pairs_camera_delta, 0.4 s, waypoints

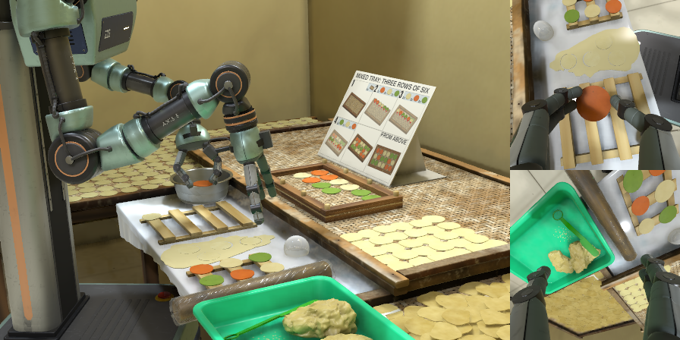R 14 61 1353, 25 94 24, 11 -27 96, 126, tips 0 -75 146, 12 74 147, -12 74 147. L -138 27 1856, 21 95 -22, -97 19 -12, 43, tips 0 30 145, 12 -26 146, -12 -34 147. Base. Camera 653, -5 -96 -27

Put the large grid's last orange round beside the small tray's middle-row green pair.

R: position x=+0 y=+0 z=+0 middle middle_x=+0 middle_y=+0 middle_z=+0 | L: position x=+136 y=-23 z=-2 rotation rx=-1.2 ry=-24.5 rz=-7.3 grip=-15 thumb thumb_x=+0 thumb_y=-5 thumb_z=-1 index index_x=+0 index_y=+0 index_z=+0 middle middle_x=+0 middle_y=+7 middle_z=-1 | base forward=+0 left=+0 turn_left=+0.0
